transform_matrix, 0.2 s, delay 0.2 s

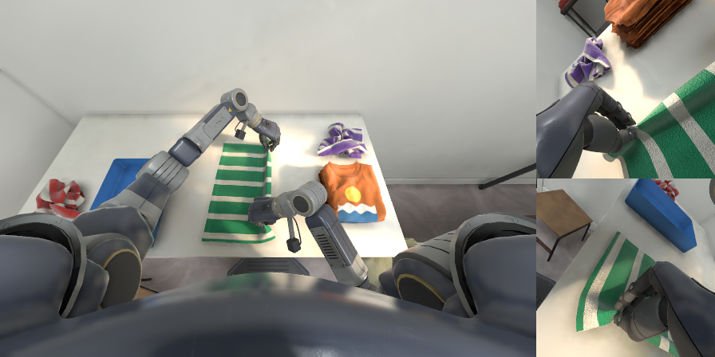R 246 21 54, 0 0 -100, 8 100 0, 0, tips 15 32 124, 21 48 125, 4 46 125, -13 47 122, -27 49 109. L 554 -7 54, 0 0 -100, 8 100 0, 0, tips 16 -39 125, 21 -54 126, 5 -50 127, -13 -47 122, -28 -49 109. Base. Head 0 62. Camera 98 0 645, 47 0 -88, 0 -100 0
right matrix: -0.997 0.081 0.005 0.246 0.081 0.997 -0.003 0.021 -0.005 -0.002 -1.000 0.054; gripper: 0.000; thumb: 0.015 0.032 0.124; index: 0.021 0.048 0.125; middle: 0.004 0.046 0.125; ring: -0.013 0.047 0.122; little: -0.027 0.049 0.109
left matrix: -0.997 0.077 0.001 0.554 0.077 0.997 -0.004 -0.007 -0.001 -0.004 -1.000 0.054; gripper: 0.000; thumb: 0.016 -0.039 0.125; index: 0.021 -0.054 0.126; middle: 0.005 -0.050 0.127; ring: -0.013 -0.047 0.122; little: -0.028 -0.049 0.109
base: 0.000 0.000 0.000
head: -0.001 1.081

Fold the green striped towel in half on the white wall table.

right matrix: -0.997 0.081 0.004 0.246 0.081 0.997 -0.012 0.026 -0.005 -0.011 -1.000 0.055; thumb: 0.019 0.066 0.108; index: 0.019 0.027 0.114; middle: 0.005 0.037 0.119; ring: -0.013 0.048 0.122
left matrix: -0.997 0.077 0.000 0.554 0.077 0.997 -0.013 -0.003 -0.001 -0.013 -1.000 0.057; thumb: 0.020 -0.078 0.104; index: 0.019 -0.030 0.115; middle: 0.005 -0.037 0.119
